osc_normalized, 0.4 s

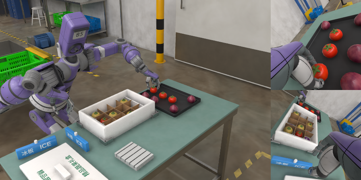R 359 -390 233, 0 1 -100, 62 78 0, 32, tips 15 23 124, 21 70 126, 4 70 126, -13 70 122. L 519 333 48, 6 -5 -100, -90 -43 -3, 25, tips 15 -19 124, 15 -73 125, 6 -44 65, -10 -42 58. Base. Camera 1194 -1212 905, -42 79 -46, 89 45 -4

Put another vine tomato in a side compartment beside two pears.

[0.000, 0.000, 0.000, 0.000, 0.000, 0.000, 0.33, 0.000, 0.000, 0.000, 0.000, 0.000, 0.000, 0.000, 0.000, 0.000, 0.000, 0.000, 0.000, -0.003, -0.132, 0.410, 0.000, -0.001, 0.008, 0.79, 0.000, 0.000, 0.000, 0.000, 0.000, 0.000, 0.000, -0.006, -0.003, 0.000, -0.008, -0.013, 0.000, 0.000, 0.000]
